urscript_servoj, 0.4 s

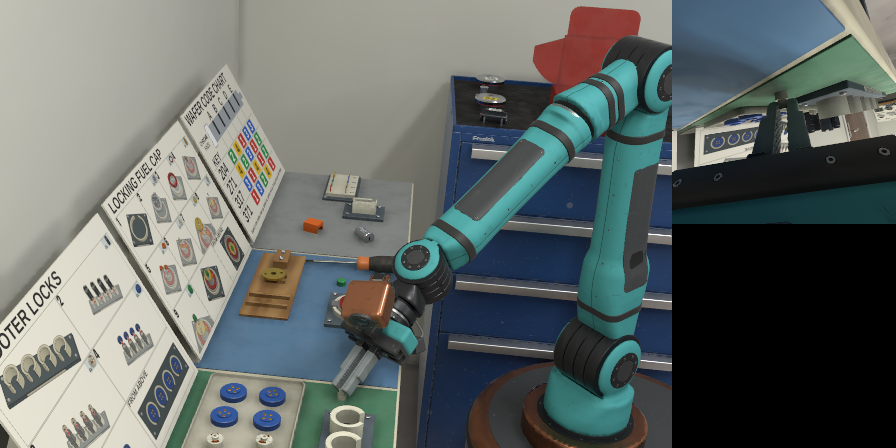R joints -25 -2 127 81 11 -89, 659 331 826, 63 51 -59, -63 78 0, 9. Camera 905 1481 1627, -17 -90 -41, -99 16 5
servoj([-0.4448, -0.0282, 2.2084, 1.4219, 0.1905, -1.5567])
rq_move(235)

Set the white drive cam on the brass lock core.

servoj([-0.4180, -0.0775, 2.1659, 1.0515, 0.2625, -1.1048])
rq_move(255)
